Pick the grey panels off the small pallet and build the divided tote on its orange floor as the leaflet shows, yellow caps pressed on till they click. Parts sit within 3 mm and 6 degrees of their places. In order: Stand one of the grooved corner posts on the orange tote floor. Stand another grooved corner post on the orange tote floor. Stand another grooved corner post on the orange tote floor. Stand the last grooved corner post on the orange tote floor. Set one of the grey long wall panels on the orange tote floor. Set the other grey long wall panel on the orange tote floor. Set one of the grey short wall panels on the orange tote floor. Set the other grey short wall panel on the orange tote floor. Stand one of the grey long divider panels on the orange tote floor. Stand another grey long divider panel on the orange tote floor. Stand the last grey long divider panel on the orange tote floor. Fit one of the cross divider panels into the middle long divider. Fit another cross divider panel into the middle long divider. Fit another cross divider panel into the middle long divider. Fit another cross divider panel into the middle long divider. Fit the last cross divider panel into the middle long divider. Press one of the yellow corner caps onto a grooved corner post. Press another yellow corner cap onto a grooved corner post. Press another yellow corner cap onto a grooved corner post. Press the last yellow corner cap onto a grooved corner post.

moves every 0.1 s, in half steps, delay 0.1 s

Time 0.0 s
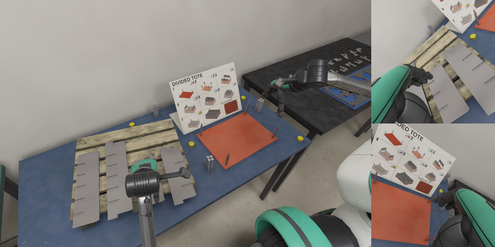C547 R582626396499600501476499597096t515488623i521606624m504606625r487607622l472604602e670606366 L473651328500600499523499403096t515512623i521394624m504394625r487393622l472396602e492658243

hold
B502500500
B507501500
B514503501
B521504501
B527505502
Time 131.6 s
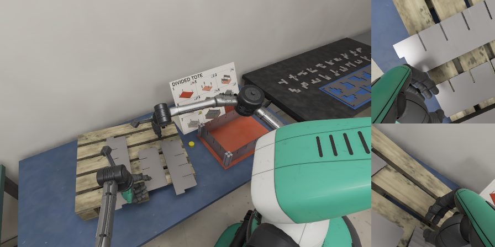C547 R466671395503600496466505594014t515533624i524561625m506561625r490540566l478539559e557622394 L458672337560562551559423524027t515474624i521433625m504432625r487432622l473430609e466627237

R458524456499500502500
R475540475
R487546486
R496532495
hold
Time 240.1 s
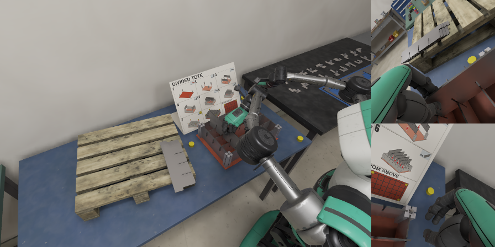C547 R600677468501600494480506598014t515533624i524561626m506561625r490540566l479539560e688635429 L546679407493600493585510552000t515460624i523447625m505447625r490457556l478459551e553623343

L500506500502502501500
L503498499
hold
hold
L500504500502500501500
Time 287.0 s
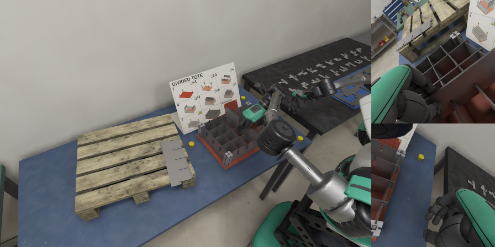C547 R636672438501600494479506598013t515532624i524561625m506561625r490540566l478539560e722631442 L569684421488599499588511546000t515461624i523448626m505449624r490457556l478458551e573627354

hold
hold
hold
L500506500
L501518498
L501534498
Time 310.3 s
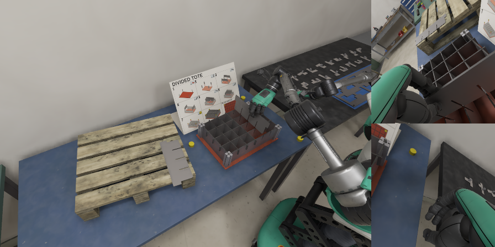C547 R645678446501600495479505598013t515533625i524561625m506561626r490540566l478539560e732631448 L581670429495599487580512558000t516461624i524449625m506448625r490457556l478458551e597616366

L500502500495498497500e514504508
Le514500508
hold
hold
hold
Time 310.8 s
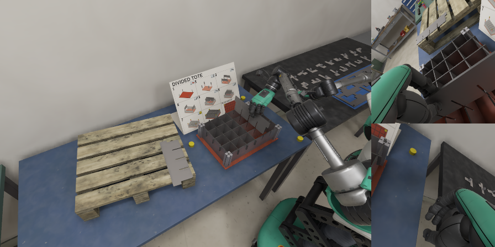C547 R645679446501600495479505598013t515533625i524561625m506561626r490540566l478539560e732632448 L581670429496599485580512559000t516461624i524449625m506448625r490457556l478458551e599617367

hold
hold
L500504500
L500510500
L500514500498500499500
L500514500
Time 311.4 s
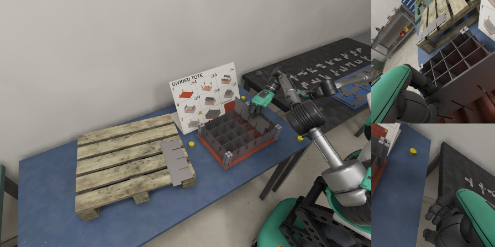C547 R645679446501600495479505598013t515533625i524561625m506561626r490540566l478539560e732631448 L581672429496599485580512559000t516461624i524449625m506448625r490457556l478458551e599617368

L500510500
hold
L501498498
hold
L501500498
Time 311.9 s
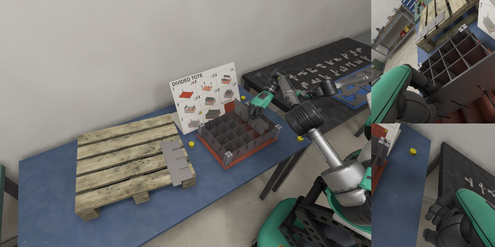C547 R645679446501600495479505598013t515533625i524561625m506561626r490540566l478539560e732631448 L581674429497599484580512559000t516461624i524449625m506448625r490457556l478458551e599619368

L500518500502500501500e489518503
L500536500e483530502
L500542500e485534503
L502540501e489532503
L502528501e494522503
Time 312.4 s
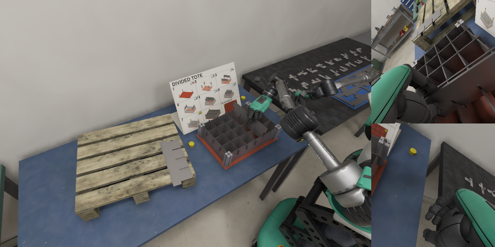C547 R645679446501600495479505598013t515533625i524561625m506561626r490540566l478539560e732631448 L581681429496599484580512559000t516461624i524449625m506448625r490457556l478458551e597624368

L501518498502500501500e494514503
L501508498
Lm499507496
hold
hold
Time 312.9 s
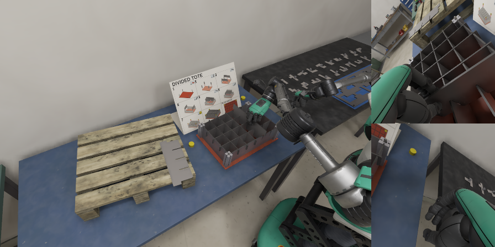C547 R645678446501600495479505598013t515533625i524561625m506561626r490540566l478539560e732631448 L581685429496599485580512559000t516461624i524449625m506448625r490457556l478458551e595627369

L500504500
L499516497
L499532497e493528505
L500542500e492540502
L500540500e495536502
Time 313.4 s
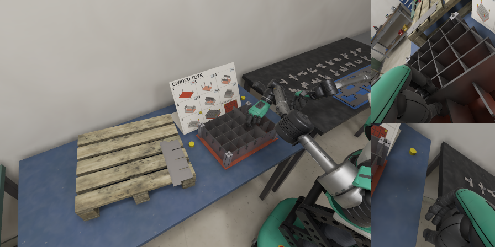C547 R645679446501600495479505598013t515533625i524561625m506561626r490540566l478539560e732631448 L581690429496599485580513559000t516462624i524450625m506448625r490457556l478458551e595629369

L500526500e497522501
hold
L501502498
hold
L500500500
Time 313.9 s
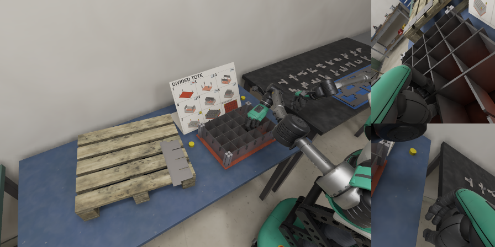C547 R645679446501600495479505598013t515533625i524561625m506561626r490540566l478539560e732631448 L581695429495599485580513559000t516462624i524450625m506448625r490457556l478458551e594635369

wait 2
Lt503487496i497508497m500505497
Lt501496499i499503499m500502499
Lt500501500i500499500m500499500
Lt500501500
Lt500502500i500498500m500498500
L500500500t500502500i500498500m500498500
Lt500503500i500496500m500497500
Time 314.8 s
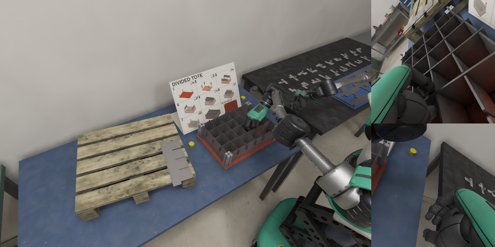C547 R645679446501600495479505598013t515533625i524561625m506561626r490540566l478539560e732631448 L581695429495599485580513559003t515464624i524447625m506446625r490457556l478458551e594635369

Lt500502500i500497500
Lt500499500
hold
L500492500t501500500i500497500m500497500r500501501l500500501
L500456500t500504500i500493500m500494500r500502504l500502504e504466497
L501418498r500501503l500501503e511434497
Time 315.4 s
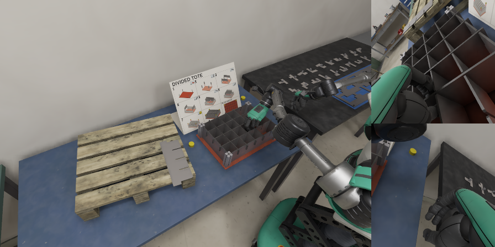C547 R645679446501600495479505598013t515533625i524561625m506561626r490540566l478539560e732631448 L581695429495599485580513559007t515465624i524444625m506442625r490457556l478458551e594635369

L501394498r500501506l500501504e521418496
L501400498l500500503e526426494
L498434499l500500503e520454497
Lr500500502
Lr500500502l501500501
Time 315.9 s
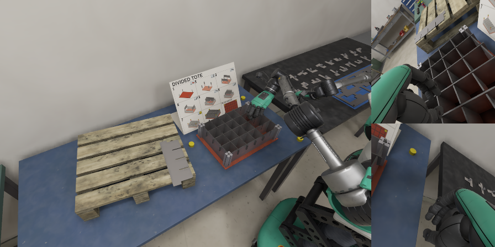C547 R645678446501600495479505598013t515533625i524561625m506561626r490540566l478539560e732631448 L581673429496599486580512559017t515469624i524437625m506437625r490459563l478460557e598618367

L500500500i499500500r500500502l501500501
hold
Lr500501501l500501501 B503505501
B507515504
B513527508
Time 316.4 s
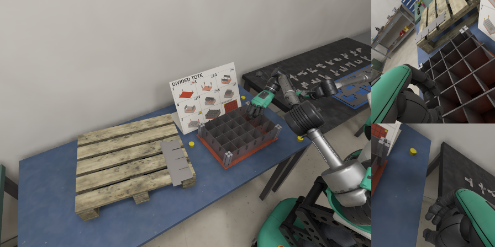C547 R644678446501600495479505598013t515533625i524561625m506561626r490540566l478539560e731631448 L581672429496599485580512559017t515469624i523437625m506437625r490459566l478460558e598618367

L489502496500500500500l501501501 B517538511
B522547513
B525553515
B527558516
B528561517
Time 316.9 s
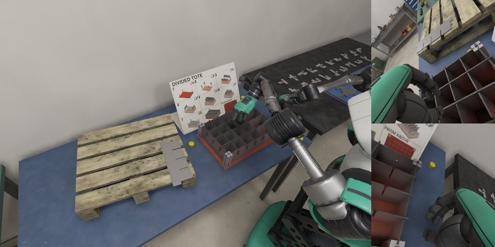C547 R618678437501600495475505597013t515533625i524561625m506561626r490540566l478539560e705631443 L555672417496599485577513562017t515469624i523437625m506437625r490460566l479461560e575618357

B528562517
B528559517
B526555516
B523549514
B519541511
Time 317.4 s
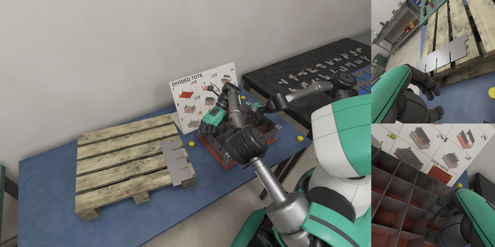C547 R580678422502600496469505595013t515533625i524561625m506561626r490540566l478539560e667631433 L518673398497599485574512567017t515469624i523437625m506437625r490460566l479461560e542618339

B514530508
B509519506
hold
hold
hold
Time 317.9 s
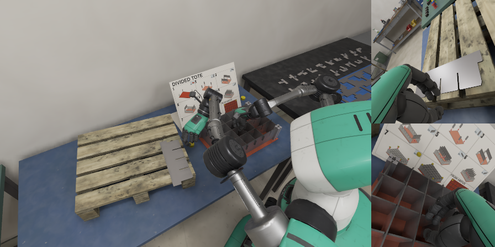C547 R563678414502600496467505594013t515533625i524561625m506561626r490540566l478539560e650631427 L502673389498599485572512569017t515469624i523437625m506437625r490460566l479461560e528618330

hold
hold
hold
hold
hold
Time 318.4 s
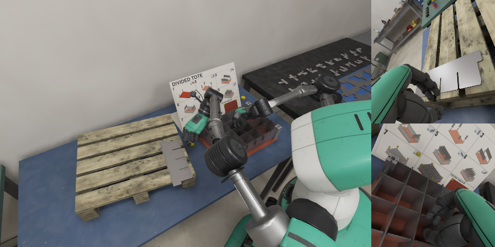C547 R563679414502600496467505594013t515533625i524561625m506561626r490540566l478539560e650631427 L502673389497599485572513568017t515469624i523437625m506437625r490460566l479461560e528618330

L490498481507502488500t500504500i500496500m500496500
L477498460515506474500t500505500i500495500m500495500e420480433
L468496446518508467500e411474412
L471498445518508467500e425478413
L474498449517506469500
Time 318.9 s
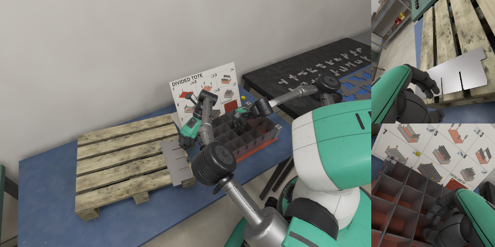C547 R563678414501600496467505594013t515533625i524561625m506561626r490540566l478539560e650631427 L499673383511599493575497566026t515473624i523433625m506433625r490460566l479461560e516615320

R496498500 L474494451517506469500
R460496489 L474498449518508467500
R418490480 L472498448518508467500
R394488473 L470500447518506467500
R390490471 L471500450517506469500
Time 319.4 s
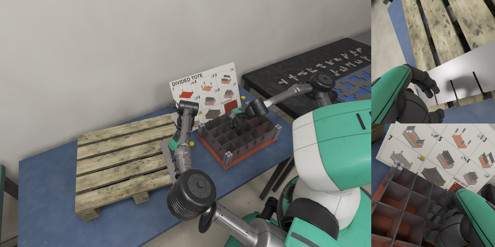C547 R556677413502600496467505594013t515533625i524561625m506561626r490540566l478539560e640629429 L494672370538592507574465558027t515474624i523432625m506432625r490460566l479461560e501614298

R394488473 L474500449517508469500
R396486472 L475500450517508469500e476522427
R396486472 L475500450517508469500e483522436
R394488473 L474502451517506469500e487528438
R393488475 L473502451518506467500e489530441
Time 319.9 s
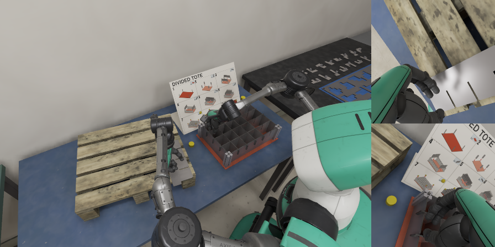C547 R528675406502600495467505594013t515533625i524561625m506561626r490540566l478539560e611624425 L488672358563576518563437545027t515474624i523432625m506432625r490460566l479461560e493620278

R394488473 L473502451518508467500
R394488473 L474500451517508469500
R395488474 L478500453516508470500
R397488475 L485502469511504481500
R403492476
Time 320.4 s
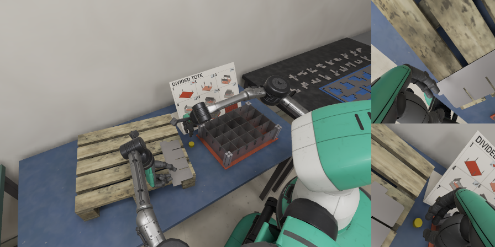C547 R500672399503600495467505594013t515533625i524561625m506561626r490540566l478539560e587623411 L482672345582551524544415529027t515474624i523432625m506432625r490460566l479461560e491628265

R423506482
R446522491
R468536496
R483542497 L502498501
R494530499
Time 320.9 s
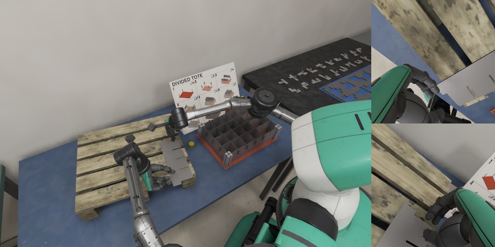C547 R482675395502600495467505594013t515533625i524561625m506561626r490540566l478539560e573627397 L481672344584548524542413528027t515474624i523432625m506432625r490460566l479461560e491629264

R499512502
hold
hold
R500498500
hold
R496510507 L499502490504502493500
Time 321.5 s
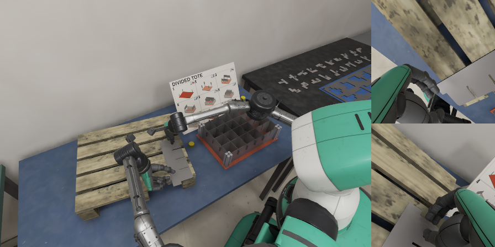C547 R482679395502600496467505594013t515533625i524561625m506561626r490540566l478539560e572629396 L481672344584548524542414528027t515474624i523432625m506432625r490460566l479461560e491629264

R493530521 L496506475511504481500
R491538525 L493512464515506472500
R492526514 L491512458517508469500
R499512497 L494514462516508470500
R507506483 L495516463515506472500
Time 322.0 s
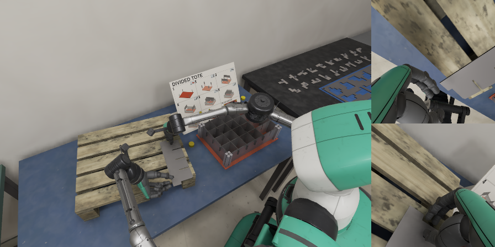C547 R480685399502600495467505594014t515532625i524561625m506561626r490540566l478539560e572632396 L481673338592531524528406518027t515474624i523432625m506432625r490460566l479461560e491634260

R511506472 L496520470515506474500
R513504459t500496501 L497526476514506476500
R517506448498498499500t500496501 L500532484513506477500
R519506444t500495501 L503538490510504483500e498520508
R520506443499496497500t500494501 L506546501507504488500e500518512
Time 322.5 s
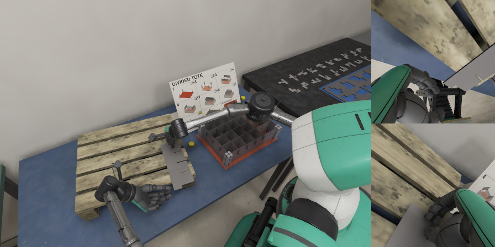C547 R482685391501600495467505594010t515536624i524561625m506561626r490540566l478539560e572631397 L480678330597507522506400504027t515474624i523432625m506432625r490460566l479461560e491641258

R520506443 L510556515504502493500e498522520
R520506443498496499500t499494501 L509552516e497520517
R520506443t499494501 L505528512
R520504443498496499500t499494501
R521504441t499494501
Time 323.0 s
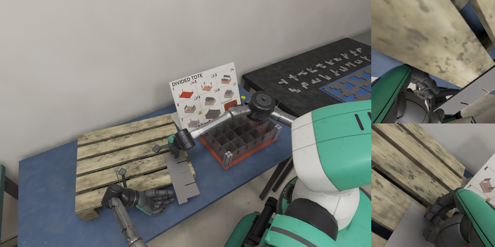C547 R487685378501600495464506593012t515534624i524561625m506561625r490540566l478539560e572630396 L482690332598500520500400501027t515474624i523432625m506432625r490460566l479461560e490646262

R517504452m500501500
R510504474t500496501
hold
Rt500502500i500499500m500498500l500500499
Rt501507498i499497499m500496499r500500498l501500498
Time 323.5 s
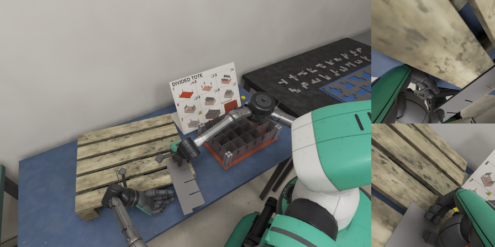C547 R490685369502600494463506593015t515531624i524561625m506561625r490540566l478539560e571629395 L482689332598501520500400501027t515474624i523432625m506432625r490460566l479461560e491645262

R501506498501498498500t501512497i499495499m500494498r500500497l501500497
Rt501509498r500500497
Rt500504499m500497499r500500497l501500497 L498498499
Rt500498501i500501500r500500497
Rt500496501i500502500m499500500r500500497l500500498
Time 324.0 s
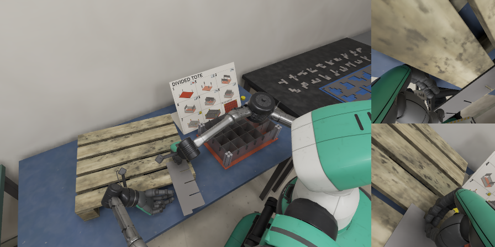C547 R490685369502600495462506593002t516541622i523557624m506558624r490540562l479539556e571629394 L482689332598501520500400501027t515474624i523432625m506432625r490460566l479461560e491645262

Rt499495501m500501500r500501498l500501498
Rt499494502i501502501l500501499
Rm500502501r500501501l500500501 L504500500t500498500i500502500m500503500
Ri500501501r500500502l500499502 L521500507500498500500i500501500m500501500
Ri500501500r500500503l500499503 L538500514t500492499i500503500m500504499r500500499l500499499
Rt500494502 L550498516500498500500t500498500i500503500m500502500r500499500l500499500
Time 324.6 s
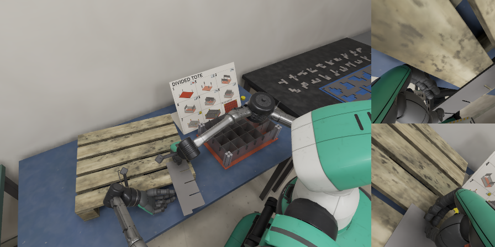C547 R490685369502600494462506592005t516539622i524560625m506560625r490541561l479540556e571629394 L484689333598501521500400501023t515472624i523433625m506434625r490460566l479461560e491645261

Rr500500502 L549498515500496500500t500495499m500503499r500500499
Rt499493502i500501500m500501500r500500502l500500502 L531500510t500501500m500501500r500500501l500500501
Rt499492502 Lt500497499i500502499m500502499r500500499l500501500
R501504498t499491502r500500502l500500502 Lt500502501i501500500m500499501r500500501
Rt499490502 Lt500498500i500501500m500501500r500500499l500500499
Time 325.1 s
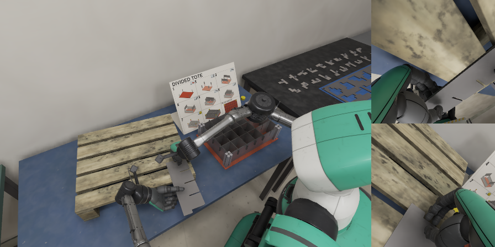C547 R490685369502600494462506593008t516538623i524561625m506561625r490541565l478539559e571629394 L492689336597501523500400501015t515467623i523437625m506437624r490460565l479461560e491645256

Rt499490502 Lt500501501i500500501m500501501r500500501l501500500
Rt499491502 Lt500497500i500504500m500504500
Rt499492502 Li500504500m500504500l500500501
Lt500496500i500505500m500505500
Li500504500m500505500
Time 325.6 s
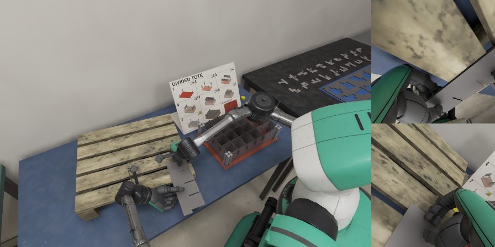C547 R490685369502600494462506593014t515532624i524561625m506561625r490540566l478539560e571629394 L492689336597501523500400501010t515466624i524441625m506441625r490460566l479461560e491645257

Lt500497500i500505500m500505500
R502506497500500500500 Lt500497500i500505500m500505500
Rt500495501 Lt500496500i500505500m500505500
Rt500496501 Lt500497499i499501499m500501499r500500499l500500499
Lt501490496i499504498m500504497r500500497l500500497
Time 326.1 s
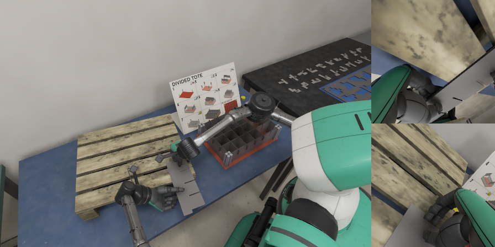C547 R490685369502600494463506593015t515531625i524561625m506561625r490540566l478539560e571629394 L492689336597501523500400501000t515463625i524447626m506447626r490460566l479461560e491645257

Lt502483493i498506496m499507495l501500497
Rt500496501 Li498507497r500500497l501499497
Lt501484494m499508496r500500497l501499497
Rt500497500 Lr500500497
Lr500500497l500500498
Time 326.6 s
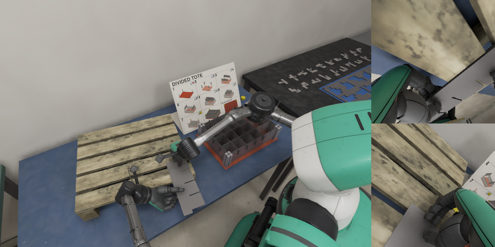C547 R490685369502600494463506593015t515531625i524561625m506561625r490540566l478539560e571629395 L492689336597501523500400501000t515461623i523448625m506448624r490460562l479460555e491645257

Lr500500497l500500498
R500498500t500494501i500503500m500503500
R498462503 Lr500499498l500499498
R500422509 L498496499
R507404516t500501499 L497472498
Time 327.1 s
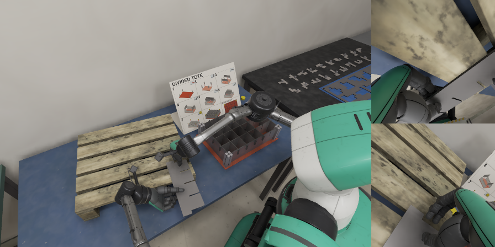C547 R490680369502600494462506592022t515526625i524564625m506563625r490540566l478539560e571628394 L492690336597500523500400501000t515461623i523448625m506448625r491459558l479459552e491645256

R523418524t500503499 L494446499r499499499l500499499
R549448539 L492436507500500504500
R575476551 L491440516497498510500
R591494559t500501500 L490450531493494521500i499510496m500506497r500499499e498464512
R597498560 L490458543491492529500
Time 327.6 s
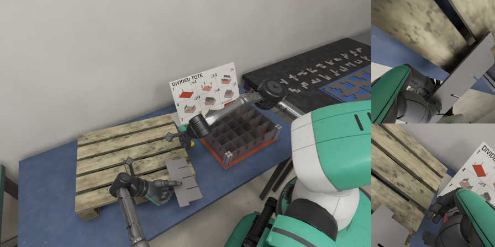C547 R501666378502600495462506592020t515529624i524564625m506564625r490540566l478539560e580620403 L490677338597505524505400502000t516460623i523446625m506449624r490458557l478458551e491642256

R597500560 L491464550488492534500
R597500560 L494466552487492536500
R597500560 L494468552487490536500
R597500560 L495468550487490536500
R598500559e606506540 L496470548487490536500
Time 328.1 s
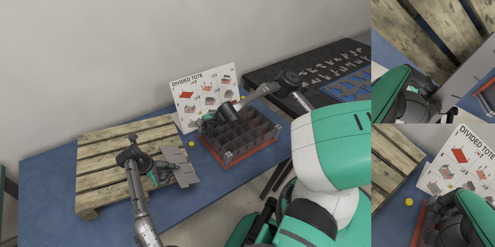C547 R526666394501600494462506593020t515529624i524564625m506564625r490540566l478539560e603621420 L487670351588537529534407515000t516461624i524446625m507449624r490458556l478458551e491632264

R598500559 L497472546485490535500
R597500560 L501474544485490535500
R590502557 L502478542484490537500
R558500536 L503478540482490536500
R523498513 L502480538482490533500
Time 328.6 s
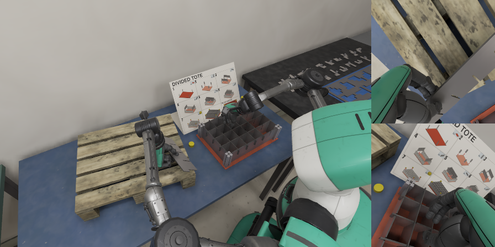C547 R550666408501600494463506593020t515529624i524564625m506564625r490540566l478539560e631625428 L486664363569567528559426531000t516461624i524446625m507449624r490458556l478458551e493621275

L503484536483490534500t499485494i497509497r500499500e523458554
L505486532483490534500
R500500500 L509488530481490535500
L511488529479490534500
L512492527480490532500
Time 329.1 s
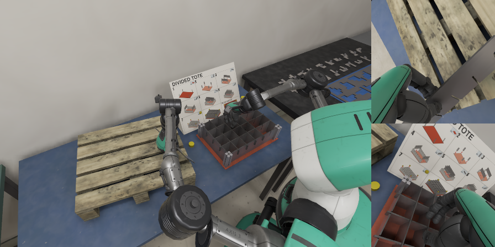C547 R551666409502600495463506593020t515529624i524564625m506564625r490540566l478539560e635626428 L486661371544588519574453548000t516461624i523446626m507449624r490457556l478458551e499612289

L511494526480490532500
L510496524478490531500
L512498523477490533500
L512498523477492533500
L512498523479492530500e548496561
